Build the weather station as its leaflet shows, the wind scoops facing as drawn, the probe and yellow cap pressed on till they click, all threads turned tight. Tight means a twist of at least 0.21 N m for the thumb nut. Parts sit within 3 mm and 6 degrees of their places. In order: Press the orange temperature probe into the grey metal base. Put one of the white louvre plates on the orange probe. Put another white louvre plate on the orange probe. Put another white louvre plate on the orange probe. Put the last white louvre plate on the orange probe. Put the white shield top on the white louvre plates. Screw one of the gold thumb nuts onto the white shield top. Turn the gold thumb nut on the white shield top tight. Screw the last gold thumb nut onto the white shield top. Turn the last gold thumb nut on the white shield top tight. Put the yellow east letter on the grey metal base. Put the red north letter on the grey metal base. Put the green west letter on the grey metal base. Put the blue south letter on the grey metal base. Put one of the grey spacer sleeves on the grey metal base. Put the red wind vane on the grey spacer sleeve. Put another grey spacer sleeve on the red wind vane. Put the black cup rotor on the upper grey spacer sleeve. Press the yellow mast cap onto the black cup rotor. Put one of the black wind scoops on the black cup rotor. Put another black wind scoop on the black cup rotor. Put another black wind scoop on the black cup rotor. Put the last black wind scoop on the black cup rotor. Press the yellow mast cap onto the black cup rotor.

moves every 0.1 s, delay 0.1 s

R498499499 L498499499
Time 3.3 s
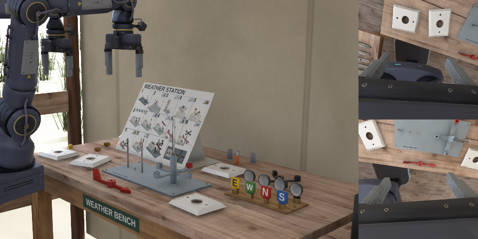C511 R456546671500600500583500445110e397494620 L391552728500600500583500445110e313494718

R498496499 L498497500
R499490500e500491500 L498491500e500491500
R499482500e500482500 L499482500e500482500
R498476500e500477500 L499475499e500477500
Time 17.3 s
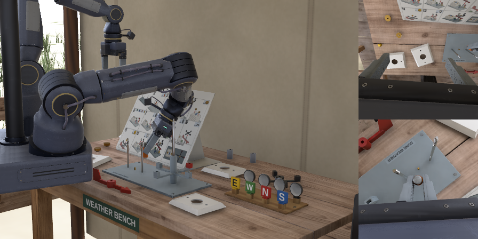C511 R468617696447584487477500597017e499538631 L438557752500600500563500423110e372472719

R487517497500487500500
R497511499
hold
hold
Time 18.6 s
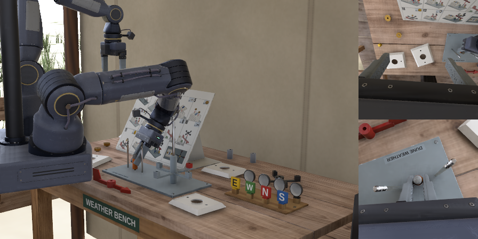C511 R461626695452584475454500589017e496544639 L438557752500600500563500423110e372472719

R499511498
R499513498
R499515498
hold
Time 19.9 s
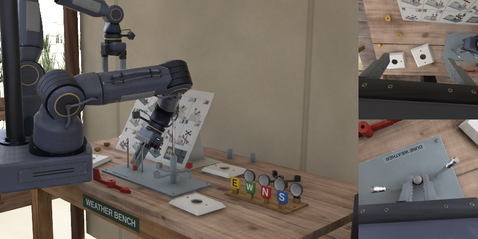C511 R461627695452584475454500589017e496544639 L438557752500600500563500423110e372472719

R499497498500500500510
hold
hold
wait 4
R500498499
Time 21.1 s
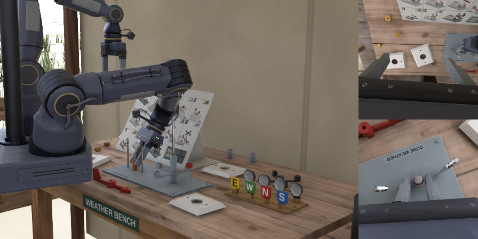C511 R462626695452584475454500589027e496543639 L438557752500600500563500423110e372472719

R515464507e498486500
R512455505e498481498
R504454501e498479496
R500463500
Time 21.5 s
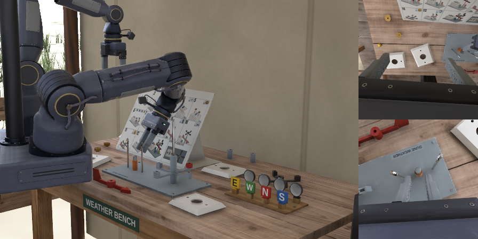C511 R467612698452584475454500589027e496537638 L438557752500600500563500423110e372472719

R499476499
R500489499
hold
R499499499
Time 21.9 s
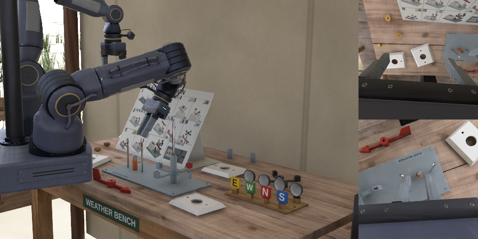C511 R467601698452584475454500589027e495531637 L438557752500600500563500423110e372472719

hold
R498499498500500499540
R493500497501498498540
R484501495502495497540
R469501493504491494540
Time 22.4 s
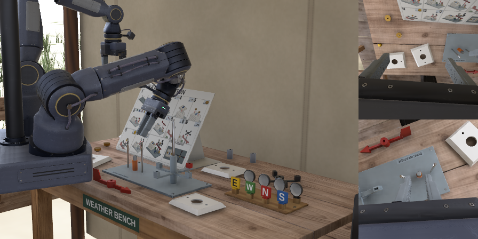C511 R466601698453585475453500588029e495530637 L438557752500600500563500423110e372472719

R455502491506488491540
R446503496508485488540
R444505504510482487538e480484525
R444508518512480487500
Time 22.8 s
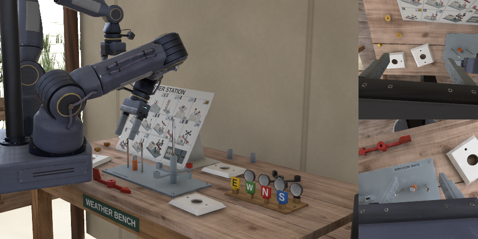C511 R450602695468591475439500580087e491523639 L438557752500600500563500423110e371472719

R449512531513480488500
R457515544514481490500
R466518550513483491500
R474520551512484493500
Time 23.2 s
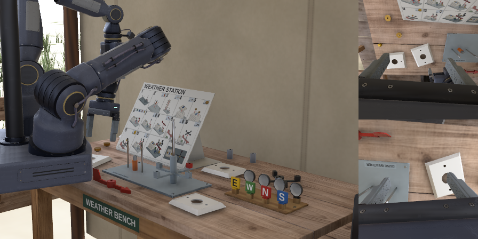C511 R431606704488598484421500562110e478520656 L438557752500600500563500423110e372472719

R480521546510487494500
R490520529507492496500e483517519
R495518514
R500510503
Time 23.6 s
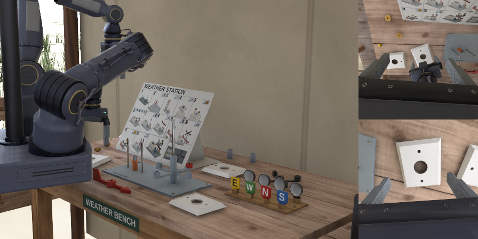C511 R420616725500600498410501543110e465526669 L438557752500600500563500423110e372472719

R501503500
R501500499501500500500
hold
hold
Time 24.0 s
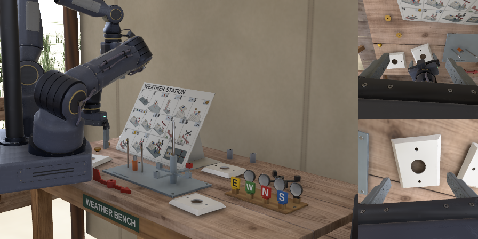C511 R420619726500600500410500543110e465528670 L438557752500600500563500423110e372472719

hold
hold
R499507499
R499517499
R499527498
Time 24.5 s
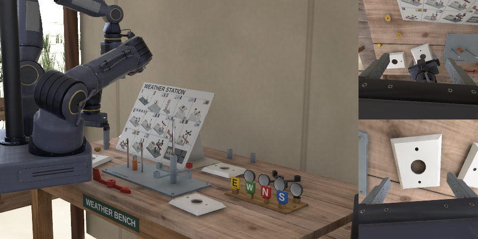C511 R420621726500600500410500543110e465529670 L438557752500600500563500423110e372472719

R499530499
R500526499
R500517499
R500509498
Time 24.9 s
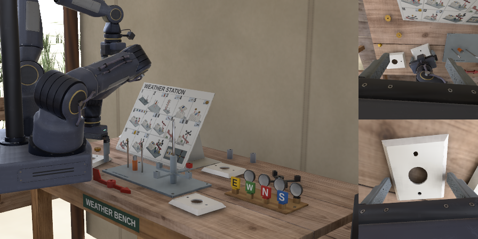C511 R420632726500600500410500543110e464535673 L438557752500600500563500423110e372472719

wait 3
R500499499500500500460
R500499499500500500460
R499499499500500500460
R499499499
hold
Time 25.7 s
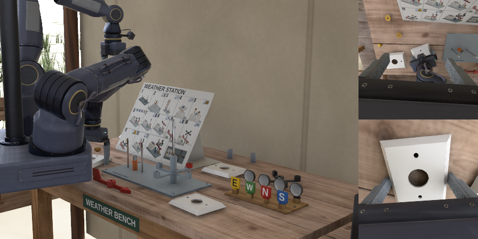C511 R420634726500600500410500543109e464536673 L438557752500600500563500423110e372472719

R500499499500500500490
R500499499500500500490
R500499499500500500490
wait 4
R499492499
R501482498501502500500
